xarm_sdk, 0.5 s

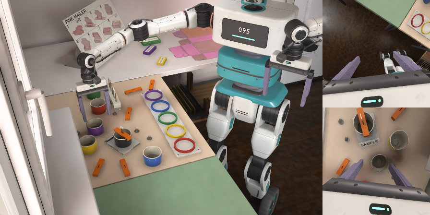R 591 -473 82, 9 14 -99, 84 -54 0, 99. L 358 257 298, 0 0 -100, 0 -100 0, 128. Base. Camera 1559 535 1079, -67 -46 -58, -55 84 -3
right.set_servo_cartesian([590.6, -473.2, 81.9, -179.8, -9.4, 57.3])
right.set_gripper_position(657)
left.set_servo_cartesian([358.1, 257.0, 298.0, 180.0, -0.1, 0.1])
left.set_gripper_position(850)
base.move(0.0, 0.0, 0.0)

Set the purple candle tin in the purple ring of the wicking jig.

right.set_servo_cartesian([606.6, -477.7, 75.1, -180.3, -12.0, 37.9])
left.set_servo_cartesian([358.0, 256.9, 298.0, 180.0, 0.0, 0.1])
